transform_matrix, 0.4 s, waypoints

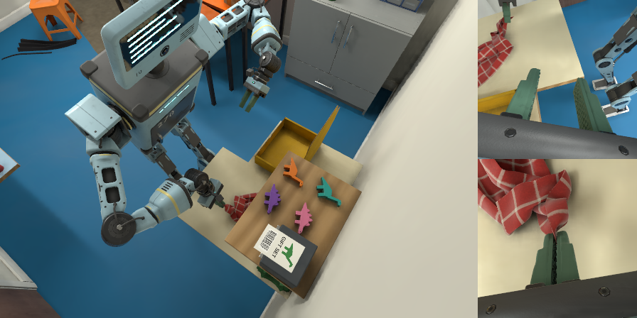R 436 -147 827, 40 8 -91, 17 -99 -2, 2. L 297 219 1005, -5 -80 -60, -88 32 -35, 40. Base. Camera 742 -372 1936, -30 35 -89, 80 60 -3
right matrix: 0.900 0.171 0.402 0.436 0.150 -0.985 0.084 -0.147 0.410 -0.015 -0.912 0.827; gripper: 0.002
left matrix: -0.470 -0.881 -0.047 0.297 -0.514 0.317 -0.797 0.219 0.717 -0.350 -0.602 1.005; gripper: 0.040
base: 0.000 0.000 0.000

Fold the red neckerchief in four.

right matrix: 0.897 0.171 0.407 0.438 0.151 -0.985 0.082 -0.146 0.415 -0.013 -0.910 0.832; gripper: 0.000
left matrix: -0.464 -0.885 -0.041 0.300 -0.513 0.306 -0.802 0.217 0.722 -0.352 -0.595 1.005
